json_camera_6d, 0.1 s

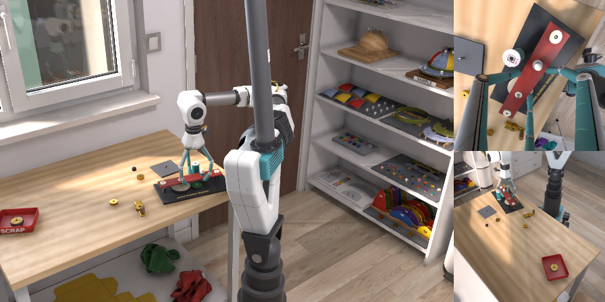R -130 100 1919, -4 85 52, 40 49 -78, 68, tips 0 -29 201, 39 25 200, -39 25 200. Base. Camera 1854, 1 -87 -49
{"arm": {"position": [-0.130, 0.100, 1.919], "rotation": [0.917, -0.173, 0.359, 0.396, 0.489, -0.777], "gripper": 0.068, "thumb": [0.000, -0.029, 0.201], "index": [0.039, 0.025, 0.200], "middle": [-0.039, 0.025, 0.200]}, "base": [0.000, 0.000, 0.000]}

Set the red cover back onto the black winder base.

{"arm": {"position": [-0.130, 0.103, 1.921], "rotation": [0.917, -0.173, 0.359, 0.397, 0.489, -0.777], "gripper": 0.053, "thumb": [0.000, -0.023, 0.200], "index": [0.038, 0.021, 0.199], "middle": [-0.038, 0.021, 0.200]}, "base": [0.000, 0.000, 0.000]}
